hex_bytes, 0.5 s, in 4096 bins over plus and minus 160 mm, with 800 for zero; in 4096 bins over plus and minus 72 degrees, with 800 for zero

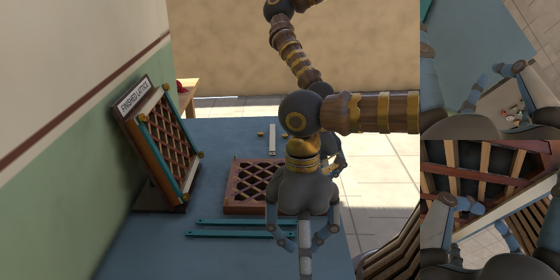R 284 681 1104, 0 100 -1, 100 0 1, 35, tips 0 -27 163, 146 0 158, 1 27 163, -141 0 162. L 135 543 641, 0 100 0, 99 0 -15, 19, tips 0 19 179, 144 0 159, 0 -19 179, -146 0 158. Base. Camera 713, -4 42 91, 100 9 0

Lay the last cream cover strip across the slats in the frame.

8087F97B7800800800D228008008008008008007F37FD8007F38007F0800800800800800800E73800800800800800800800800800800800800800800800
